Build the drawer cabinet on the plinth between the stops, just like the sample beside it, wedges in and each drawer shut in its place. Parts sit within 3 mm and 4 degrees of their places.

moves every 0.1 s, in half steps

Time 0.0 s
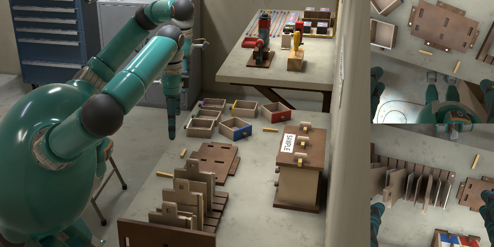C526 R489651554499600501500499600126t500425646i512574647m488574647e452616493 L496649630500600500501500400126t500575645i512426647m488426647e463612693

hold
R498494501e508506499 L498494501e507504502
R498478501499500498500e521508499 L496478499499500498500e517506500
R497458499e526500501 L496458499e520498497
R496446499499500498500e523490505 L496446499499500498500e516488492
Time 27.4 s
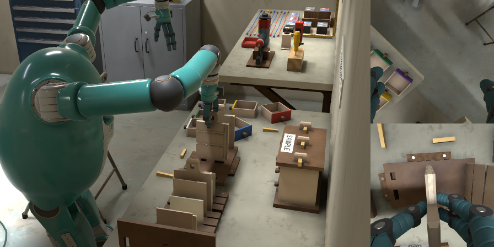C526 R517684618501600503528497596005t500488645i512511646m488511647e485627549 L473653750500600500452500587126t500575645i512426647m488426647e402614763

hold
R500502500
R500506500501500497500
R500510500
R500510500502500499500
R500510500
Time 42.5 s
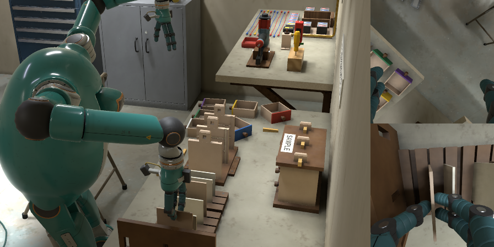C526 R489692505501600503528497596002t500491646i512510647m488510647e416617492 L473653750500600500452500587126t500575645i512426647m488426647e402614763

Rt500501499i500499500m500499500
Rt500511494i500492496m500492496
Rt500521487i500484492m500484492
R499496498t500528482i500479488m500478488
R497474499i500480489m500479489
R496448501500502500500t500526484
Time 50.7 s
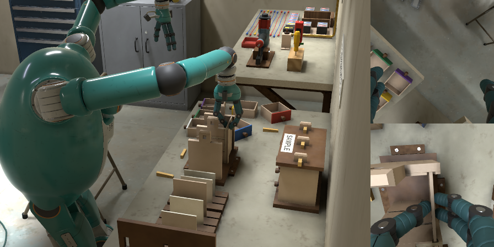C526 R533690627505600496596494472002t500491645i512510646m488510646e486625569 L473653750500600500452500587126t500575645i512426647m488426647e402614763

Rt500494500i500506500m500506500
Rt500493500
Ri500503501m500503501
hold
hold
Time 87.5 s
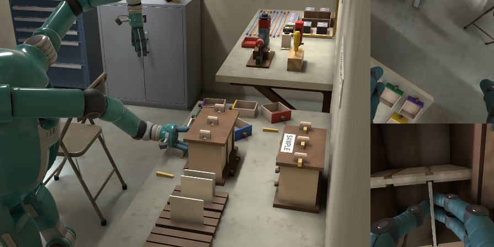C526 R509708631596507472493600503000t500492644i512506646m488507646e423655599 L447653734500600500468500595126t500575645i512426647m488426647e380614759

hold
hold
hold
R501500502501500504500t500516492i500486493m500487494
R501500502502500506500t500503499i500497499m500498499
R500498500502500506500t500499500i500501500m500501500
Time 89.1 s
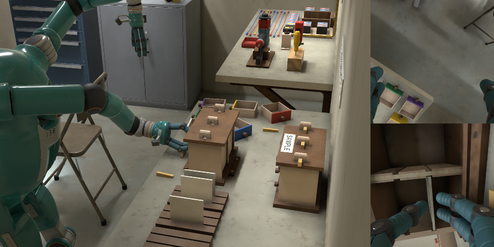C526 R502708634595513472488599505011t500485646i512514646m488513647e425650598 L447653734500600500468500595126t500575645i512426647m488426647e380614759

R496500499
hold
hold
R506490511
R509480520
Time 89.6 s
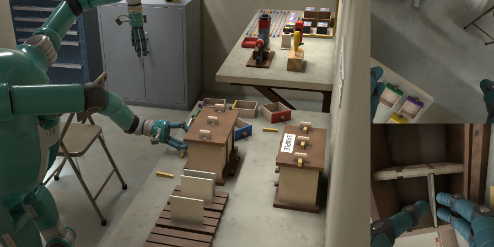C526 R502706635595513472488599505011t500485646i512514646m488514647e424650598 L447653734500600500468500595126t500575645i512426647m488426647e380614759

R513484512
R518496502
R521500495
R517500494
R509500497
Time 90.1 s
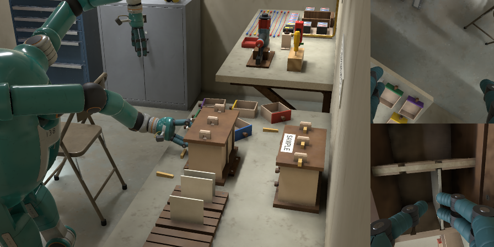C526 R506705635595513472488599505011t500485646i512514646m488513646e424650599 L447653734500600500468500595126t500575645i512426647m488426647e380614759

hold
R494500502
R487500505
R481500507
R480500505e498490507
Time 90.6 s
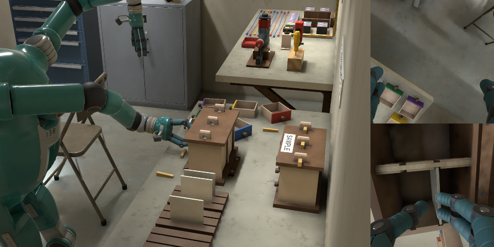C526 R503705636595513472488599505011t500485646i512514646m488514647e424650599 L447653734500600500468500595126t500575645i512426647m488426647e380614759

R486500503
hold
hold
hold
R489496481508508506500t500499500i500501500m500501500
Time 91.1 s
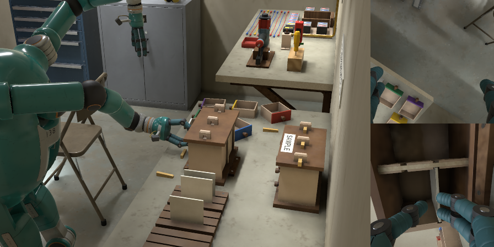C526 R502705636595513472488599505011t500485646i512514646m488514647e424649600 L447653734500600500468500595126t500575645i512426647m488426647e380614759

R476490456519516510500
R466484429529524515500m500501500
R460480410535532520500
R459476396540536522500e522444401
R462474388542538523500
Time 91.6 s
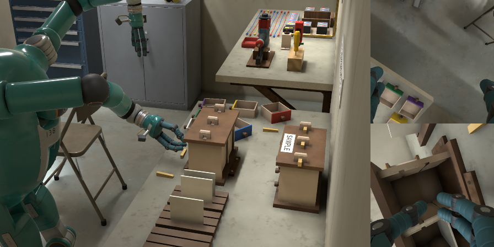C526 R492701613581540456478589540013t500484646i512515646m488515647e430637581 L447653734500600500468500595126t500575645i512426647m488426647e380614759

R470474385542538523500
R477476383543538525500
R489476381543538525500
R495474379540538524500
R501476379540538524500e464478386
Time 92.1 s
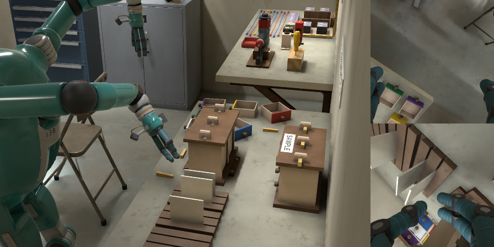C526 R487695581551573455482560578013t500484646i512515646m488515647e427628546 L447653734500600500468500595126t500575645i512426647m488426647e380614759

R506476379542538523500e456482395
R510478380542538523500e454492406
R514480378545538524500e457500422
R518484377548542528500
R522486382548542528500
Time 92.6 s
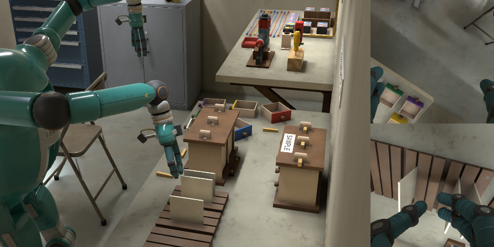C526 R490690548517596480507520598013t500484646i512515646m488515647e416626522 L447653734500600500468500595126t500575645i512426647m488426647e380614759

R522494401543538525500
R522498420535532521500
R519508445526524514500
R511520466515514507500
R504520482505506502500
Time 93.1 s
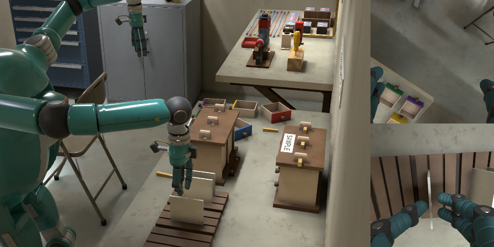C526 R493692532501600503527497596013t500484646i512515646m488515647e418633524 L447653734500600500468500595126t500575645i512426647m488426647e380614759

hold
R500500500500502500500
hold
R500502500
R502510499
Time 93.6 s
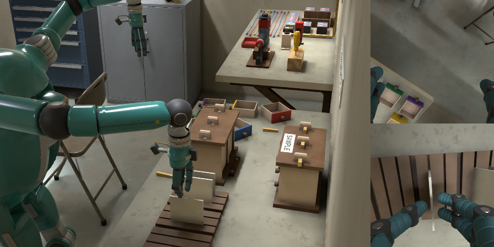C526 R493693531501600504529496596013t500484646i512515646m488515647e418634524 L447653734500600500468500595126t500575645i512426647m488426647e380614759

R502522499
R500530500
R500532500t500501500m500499500
R500524500t500505500i500496500m500495500
R500512500
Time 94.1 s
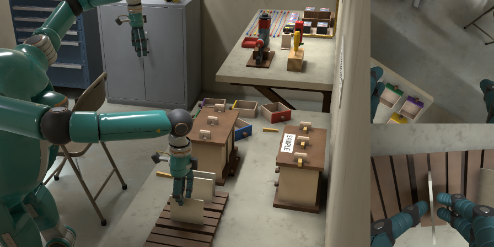C526 R493700531501600504529496596009t500487646i512513646m488512647e419637524 L447653734500600500468500595126t500575645i512426647m488426647e380614759

R500504500t500505500i500496500m500495500
R500502500t500505500i500495500m500495500
Rt500505500m500495500
Rt500501500i500495500m500499500
Rt500507496i500496498m500494497
Rt500518490i500488494m500486493
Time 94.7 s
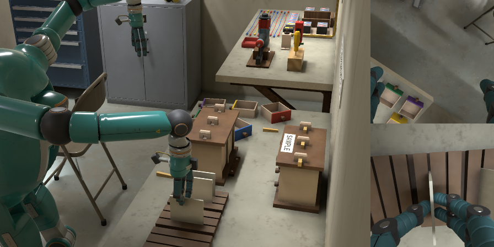C526 R493700531501600504529496596001t500491646i512508647m488508647e419638524 L447653734500600500468500595126t500575645i512426647m488426647e380614759

Rt500527483i500481489m500479488
R500484500t500528483i500479489m500478488
R499458503500498500500t500527483
R492438520492494496500e490456489
R479428543484486491500e479444478
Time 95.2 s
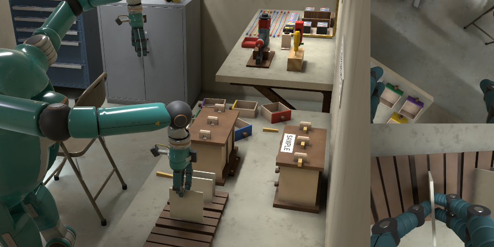C526 R493693533502600501527498596000t500493645i512508646m488507646e418633523 L447653734500600500468500595126t500575645i512426647m488426647e380614759

R468422566476478485500e473442478
R465412580470472481500e477438489
R459418589465470480500e487440505
R458426596463468479500e496444518
R454438603460464476500e502448531
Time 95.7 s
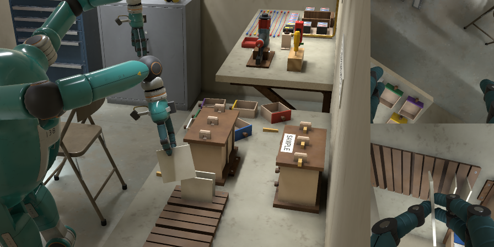C526 R484670554523594476503524597000t500493645i512508646m488507646e413617522 L447653734500600500468500595126t500575645i512426647m488426647e380614759

R451460613455460476500e515456548
R449484618452458472500e527466565
R449510618451456471500e538480582
R450530617451456471500e542492602
R453548614451456471500e539482633
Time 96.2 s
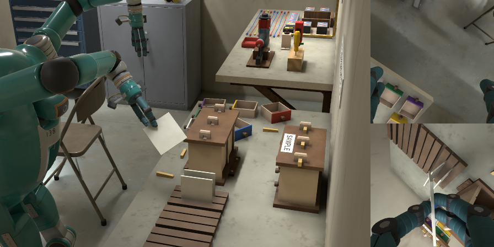C526 R471667586559567455481566573000t500493645i512508646m488507646e421609541 L447653734500600500468500595126t500575645i512426647m488426647e380614759

R463566606449454471500e528476662
R474584594448454472500e518498682
R493596575449456471500e515542667
R512612551454458472500e515588631
R524616532460462476500e511608596
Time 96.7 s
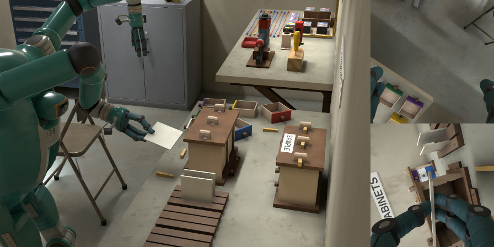C526 R468690609590525465483595524000t500493645i512508646m488507646e426616584 L447653734500600500468500595126t500575645i512426647m488426647e380614759

R531610521465468480500e506610564
R534586511474476486500e504592530
R533552503485486493500
R525522498493494498500
R509508497
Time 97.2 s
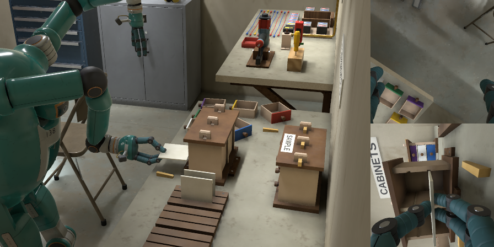C526 R476708613598507480493600502000t500493645i512508646m488507646e427635593 L447653734500600500468500595126t500575645i512426647m488426647e380614759

R501502497500500500500
hold
hold
R504500501
R509498501499500498500
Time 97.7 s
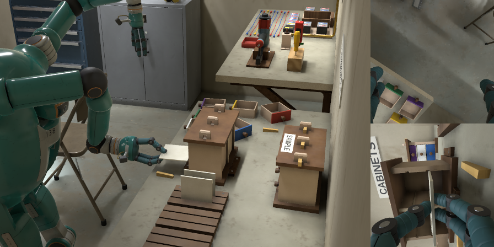C526 R476708612598507480493600501000t500493645i512508646m488507646e427636593 L447653734500600500468500595126t500575645i512426647m488426647e380614759

R510498499497500499500
R510500499
R509500497
R506500494
R504500492
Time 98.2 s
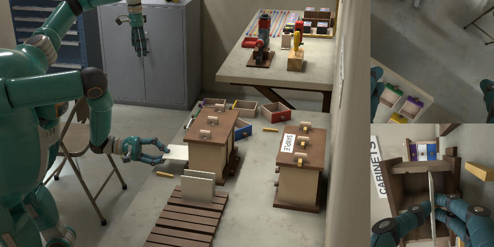C526 R479708612598507480493600500000t500493645i512508646m488507646e427635593 L447653734500600500468500595126t500575645i512426647m488426647e380614759

R507500495
R508500499500504500500
R510500505500506500500
R509500507500508500500
R506500506500506500500
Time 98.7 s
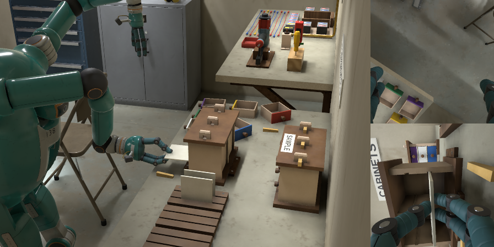C526 R481708612597507477493600501000t500493645i512508646m488507646e427636593 L447653734500600500468500595126t500575645i512426647m488426647e380614759

hold
Rt500526484i500479488
hold
hold
R520500497500504500500
R542500493500506500500
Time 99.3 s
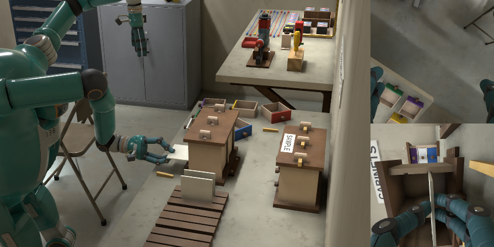C526 R484708612596507474493600501000t500493645i512507646m488507646e427637593 L447653734500600500468500595126t500575645i512426647m488426647e380614759

R552500490500506500500
R551500488
R550500486e508516469
R550500486e511522458
R548500487e509522461
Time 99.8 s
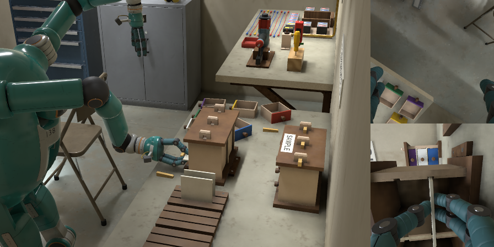C526 R498708608596507472493600501000t500493645i512507646m488507646e429641586 L447653734500600500468500595126t500575645i512426647m488426647e380614759

R539500490e508520468
R521500495
hold
hold
hold
